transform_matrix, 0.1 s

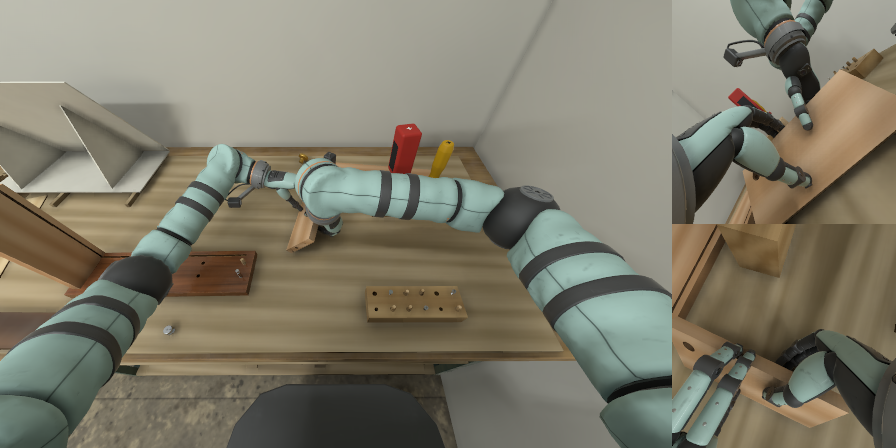R 511 48 53, 51 57 -64, -17 -67 -73, 31, tips 12 16 105, 18 59 105, 4 60 105. L 556 65 62, -9 -58 -81, 13 80 -59, 61, tips 12 -5 106, 18 -78 106, 3 -79 105. Base. Head 0 42. Camera 163 1 481, 62 0 -79, 0 -100 0
right matrix: 0.843 -0.171 0.510 0.511 -0.481 -0.666 0.571 0.048 0.242 -0.726 -0.643 0.053; gripper: 0.031; thumb: 0.012 0.016 0.105; index: 0.018 0.059 0.105; middle: 0.004 0.060 0.105
left matrix: -0.988 0.128 -0.089 0.556 0.156 0.798 -0.582 0.065 -0.004 -0.589 -0.808 0.062; gripper: 0.061; thumb: 0.012 -0.005 0.106; index: 0.018 -0.078 0.106; middle: 0.003 -0.079 0.105
base: 0.000 0.000 0.000
head: -0.001 0.732

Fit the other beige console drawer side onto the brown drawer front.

right matrix: 0.843 -0.172 0.510 0.512 -0.481 -0.666 0.571 0.048 0.242 -0.726 -0.644 0.052; gripper: 0.028; thumb: 0.012 0.015 0.105; index: 0.018 0.054 0.105; middle: 0.004 0.056 0.106
left matrix: -0.988 0.126 -0.094 0.556 0.157 0.792 -0.590 0.064 0.000 -0.597 -0.802 0.055; gripper: 0.046; thumb: 0.013 -0.021 0.107; index: 0.017 -0.062 0.106; middle: 0.003 -0.072 0.105
